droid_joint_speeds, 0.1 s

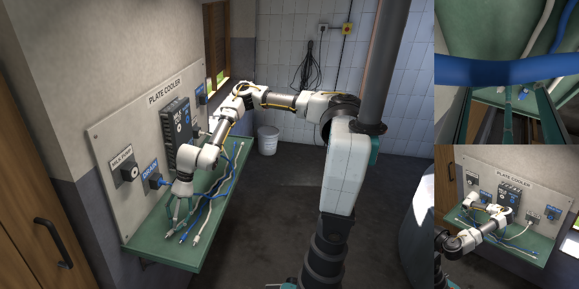R joints 91 20 -111 108 75 -49 -72, 540 137 13, 11 37 -92, -97 26 -1, 3, tips 0 -12 199, 4 5 199, -1 6 195. Torso joints 370. Base. Camera 99 709 782, 35 -79 -50, -92 -38 -4

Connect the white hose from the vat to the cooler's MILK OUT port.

[0.00, 0.00, 0.00, 0.00, 0.00, 0.00, 0.00, 0.73, 0.000, 0.000, 0.000, 0.000, 0.000, 0.000, 0.000, 0.000, 0.000, 0.000, 0.000, 0.000, 0.00]
